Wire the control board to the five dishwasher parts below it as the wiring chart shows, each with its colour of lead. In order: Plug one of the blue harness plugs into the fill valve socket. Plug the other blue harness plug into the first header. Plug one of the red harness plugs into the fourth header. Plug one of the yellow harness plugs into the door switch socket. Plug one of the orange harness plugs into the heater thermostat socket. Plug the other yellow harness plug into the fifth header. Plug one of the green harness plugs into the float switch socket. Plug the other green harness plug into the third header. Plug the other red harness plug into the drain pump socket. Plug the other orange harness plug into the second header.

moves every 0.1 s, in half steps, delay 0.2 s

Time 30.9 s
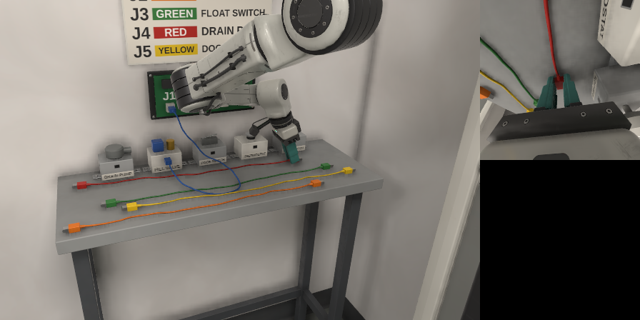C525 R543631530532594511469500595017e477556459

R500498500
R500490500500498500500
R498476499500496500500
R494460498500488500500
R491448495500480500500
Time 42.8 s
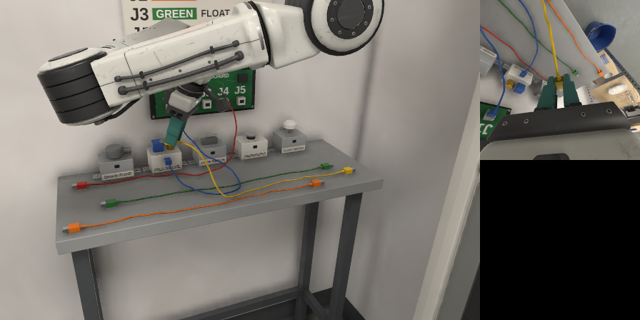C525 R463591468466594508477500403017e443537390

R595516544500538500500e509512589
R580536548500538500500
R561558548500538497500
R536576549500536497500
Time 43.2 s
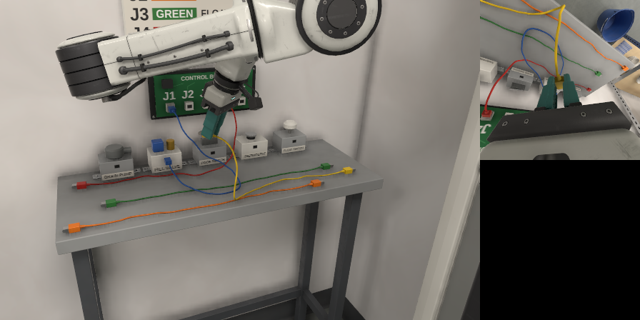C525 R484591477469594517450500413017e443535409

R510586551500538500500
R493584561502538501500
R479574572503538500500
R471560579501538498500
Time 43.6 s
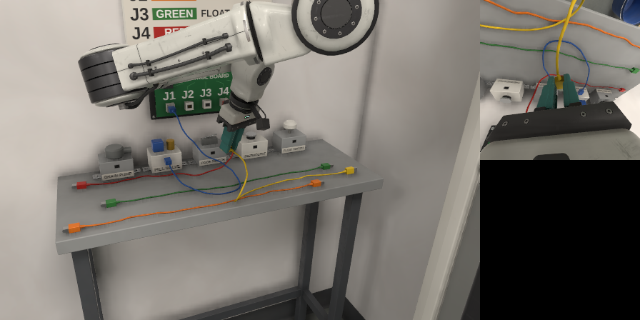C525 R493606487476594524428499430017e446542418

R467544581500536500500
R469530575500528500500
R473518563503520500500
R480510545503512500500
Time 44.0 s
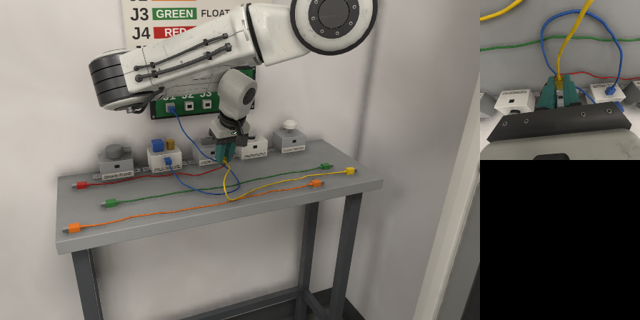C525 R488620504483594530412499453017e448544423

R486504524
R493502512
R496500505500500500500
hold
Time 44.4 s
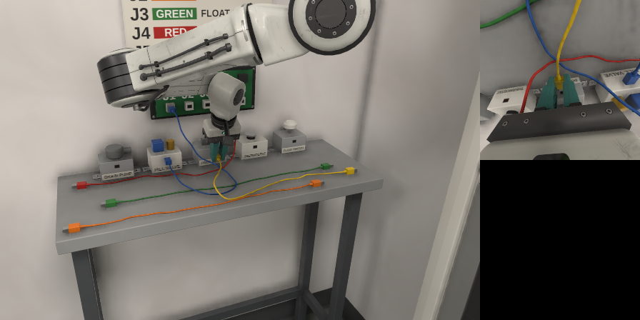C525 R484623514487594532407500462017e450545428

hold
hold
R499498504
R498498509500502500500
R496498512
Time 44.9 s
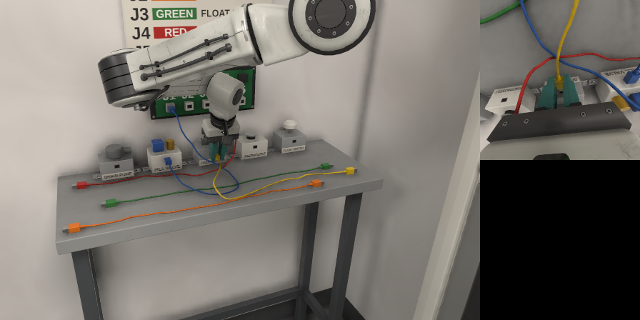C525 R484623514487594532407500462017e450545428

R493498515500500500500
R495498516e503494515
R492498519e503494515
R492498519e503496512
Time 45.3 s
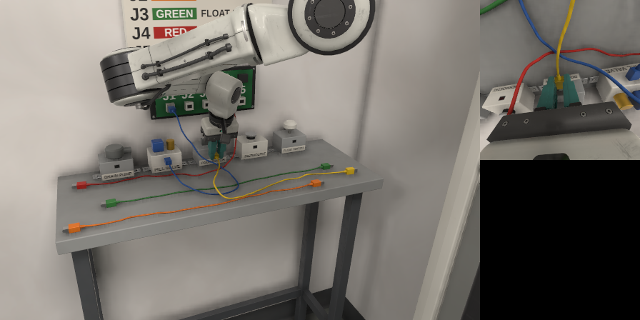C525 R483623517487594531407500463017e450544429

R491500524
hold
hold
R498500506
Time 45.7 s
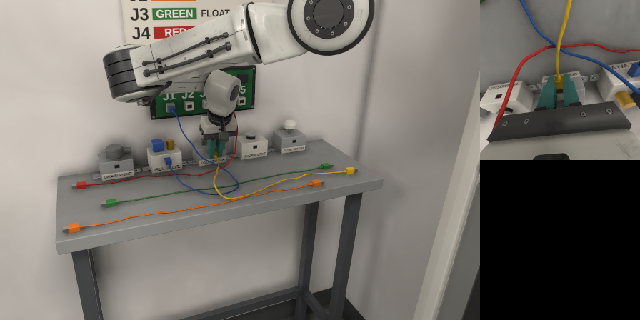C525 R482623519487595530407500463017e451543432

R501500498
hold
hold
R503498500500500500511
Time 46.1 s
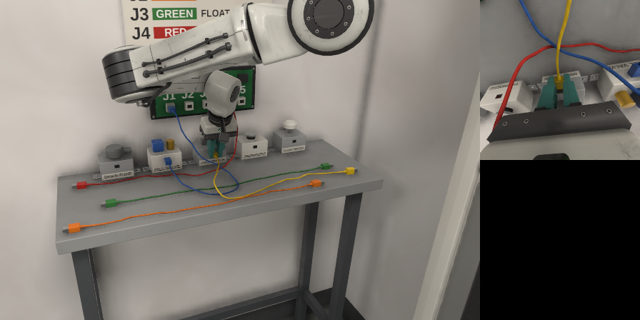C525 R482623519487594532407500463017e451544431

hold
hold
hold
hold
hold
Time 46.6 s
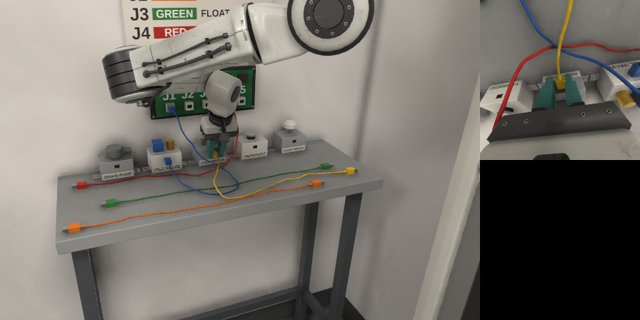C525 R483623519487594532407500463027e451544431

R500498497
R502490494
R504478488500504500500
R510460477500512500500
R516448464500522500500
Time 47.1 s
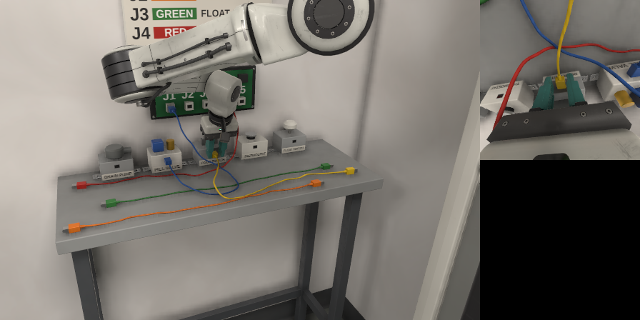C525 R483622518487594532407500463028e450543431

R521446451500530500500e474456459
R524448440500536500500e474454452
R528450438500540500500e477456449
R533454439498540499500e480460451
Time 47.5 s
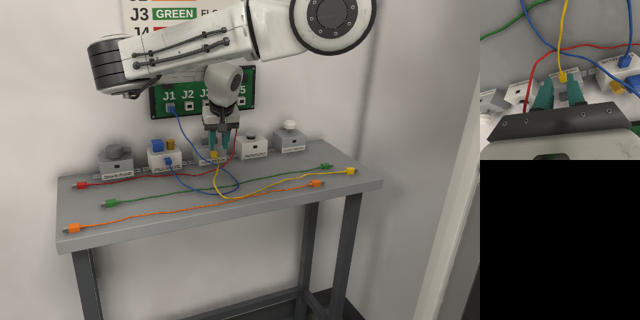C525 R486612511492594533403500477028e446537424

R543460442498540499500e486464463
R552466447498540499500e491472475
R565476457500540500500e497480495
R575488470500538500500e502488520
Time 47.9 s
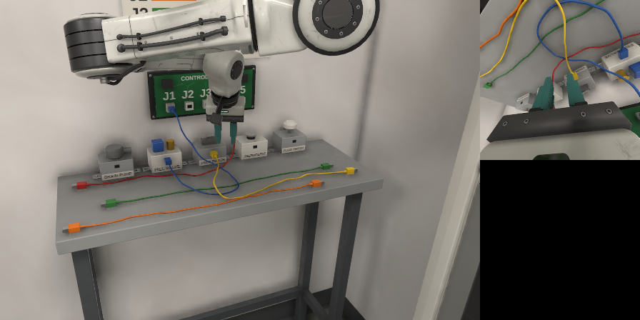C525 R493602498502594534400500506028e442528414

R583500482498538499500
R585506493498540499500
R585512499500540500500
R584518503500540500500
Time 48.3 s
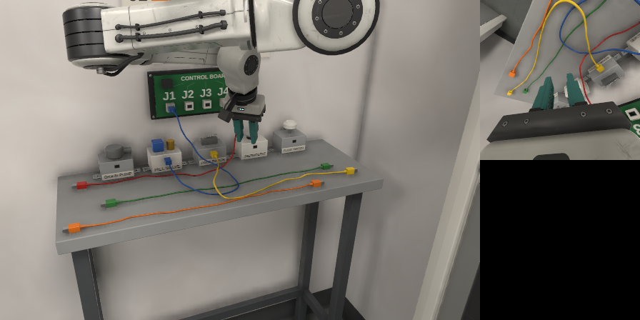C525 R508599490512594532406500534028e442525417

R582522506500540500500e525514571
R581524508500538500500e528516571
R580528505500538500500e534520570
R579534504500540500500e536522567
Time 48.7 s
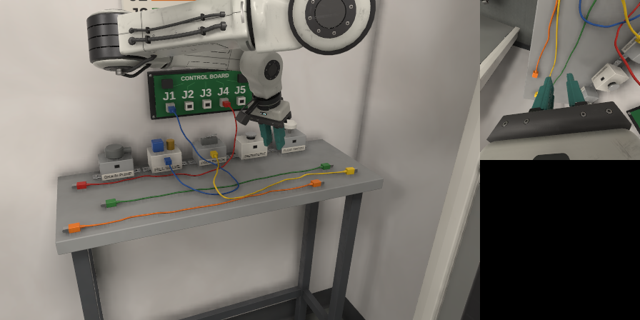C525 R526603491520594527421500561028e446529431

R574540503500540500500e537522563
R567546499500538500500
R555550498500532500500
R542550498500526500500
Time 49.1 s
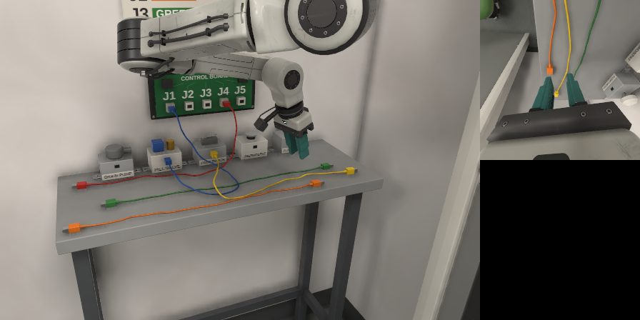C525 R543610491527594520442500581028e455533446

R527538498501516498500
R511524499
R503510500500502500500
hold
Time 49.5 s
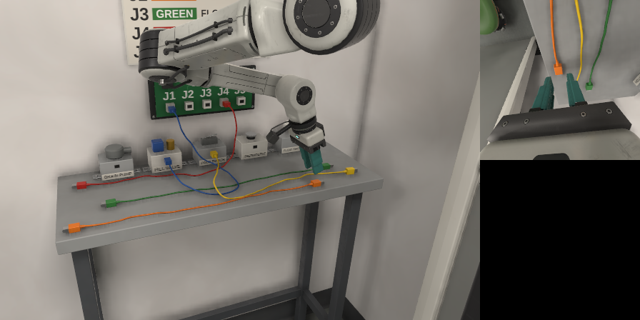C525 R552621491531594514459500591028e461539453

hold
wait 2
R503508500500502500500
R503518500
R503526500500502500500
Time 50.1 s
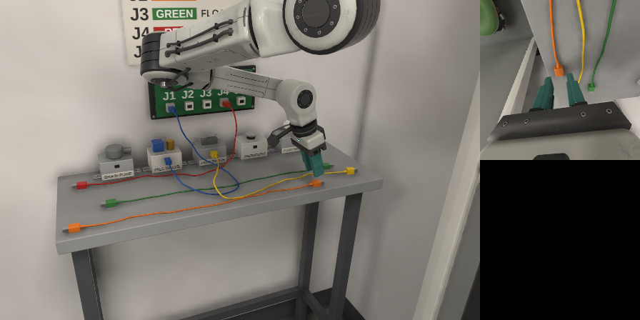C525 R553622491531594514460500591028e462540453

R503528500501502498500
R503528500
R500526500500502500500
R500518500
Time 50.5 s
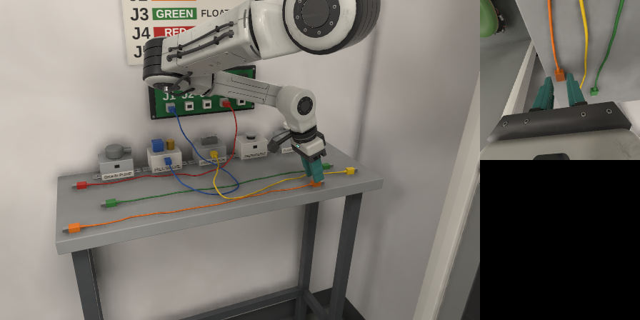C525 R553627491532594514461500592028e463544453

R500510500
hold
hold
R500500500500500500472
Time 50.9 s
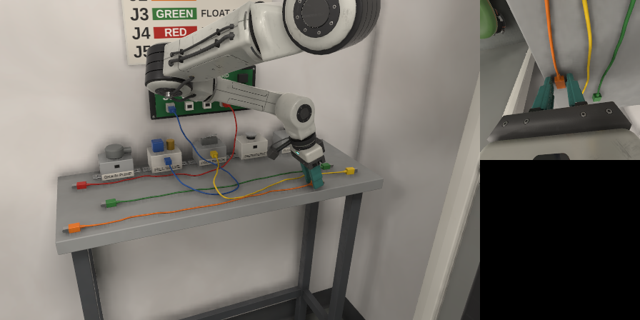C525 R553631491532594513462500593028e464546453

hold
hold
hold
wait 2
R500496500
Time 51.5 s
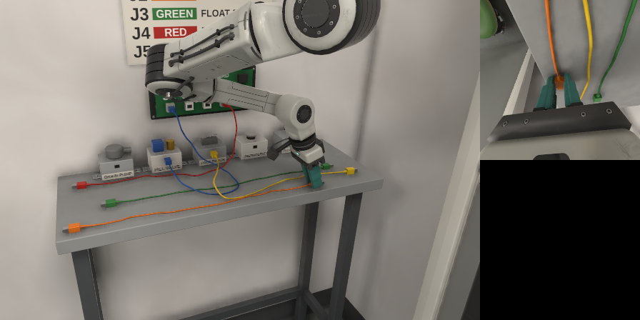C525 R553631491532594513462500593018e464546453

R500488500500498500500
R500478500500496500500e495484503
R496464502500488500500
R491452505500480500500
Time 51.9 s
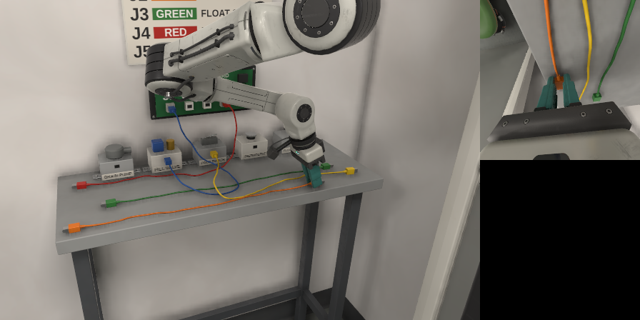C525 R553630491532594513462500592017e464546453

R481450508500472500500
R474456510500466500500
R469462514500464500500
R465464516500464500500
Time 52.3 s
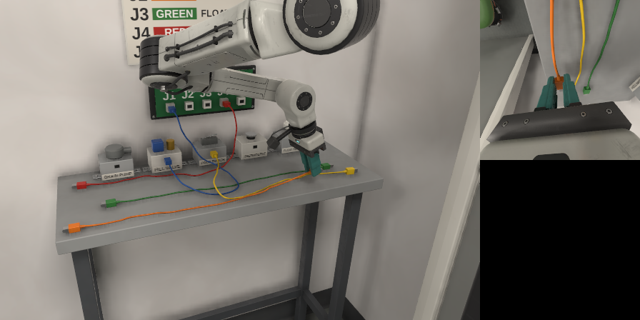C525 R551621492530594518449500586017e461542451

R461468517500464500500e483490479
R460470519500462500500e484488482
R458474521500462500500
R455476521500464500500
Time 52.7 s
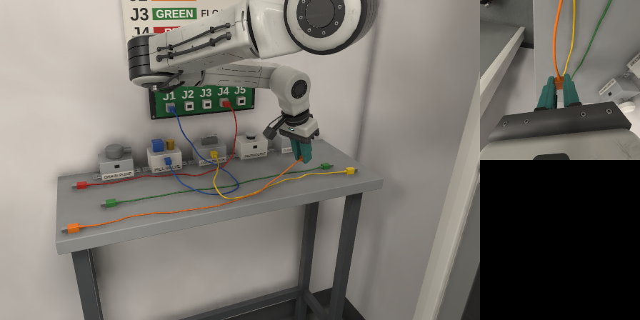C525 R544614495524594525428500569017e457540446

R454478522500464500500
R456484524500462500500
R458492528500462500500
R460502532500462500500
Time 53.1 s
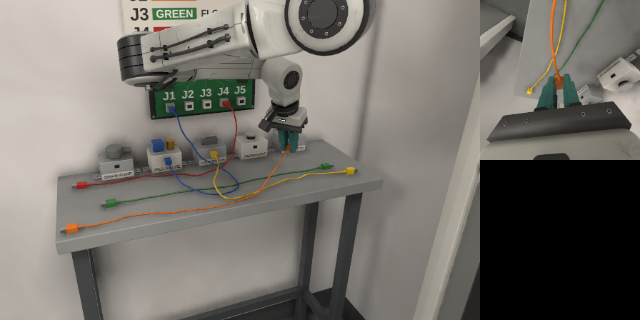C525 R534608500517594530412500547017e454539442

R467512535500464500500e508510506
R473520535499464502500
R479526537500462500500
R481532536502462501500
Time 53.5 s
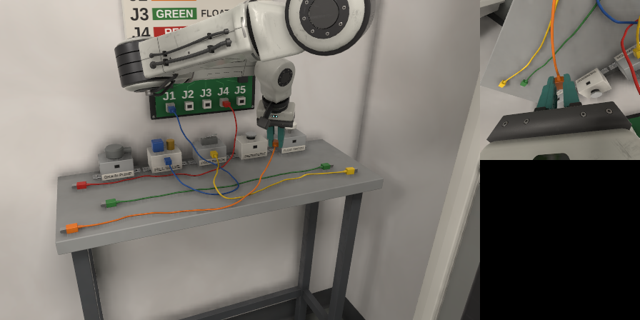C525 R526609507508594534402501520017e454541441

R484534536502464501500
R484532536500464500500
R483530538500464500500
R483528538500464500500e527520524
